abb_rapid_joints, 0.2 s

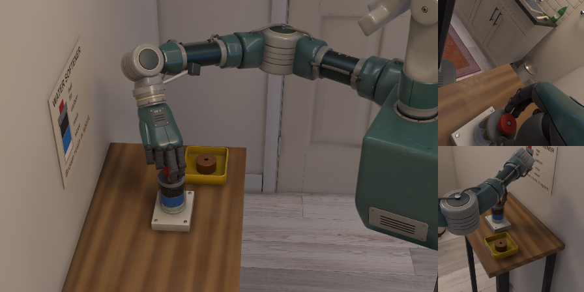R joints 91 11 -81 68 123 -92 -79, 520 100 125, 0 0 -100, -77 64 0, 37, tips 15 21 124, 24 73 125, 6 73 125, -10 40 66, -22 39 60. Torso joints 636. Base. Camera -75 1007 985, 38 -71 -60, -88 -47 0
MoveAbsJ [90.6,11.0,-81.1,68.4,123.1,-92.1,-79.5], vmax, fine, tool0;
g_MoveTo 36.9;
Set_thumb [14.8,20.8,124.4];
Set_index [23.5,72.8,125.0];
Set_middle [6.2,72.7,125.3];
Set_ring [-10.2,40.3,66.2];
Set_little [-21.6,38.9,59.8];
Set_torso [635.6];
Set_base [0.0,0.0,0.0];

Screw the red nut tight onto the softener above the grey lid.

MoveAbsJ [93.2,2.5,-84.0,57.1,124.6,-107.0,-102.1], vmax, fine, tool0;
g_MoveTo 37.0;
Set_thumb [14.6,21.0,124.4];
Set_index [23.5,72.0,124.9];
Set_middle [6.3,72.4,125.3];
Set_ring [-10.2,40.4,66.2];
Set_little [-21.7,38.9,59.5];
Set_torso [631.1];
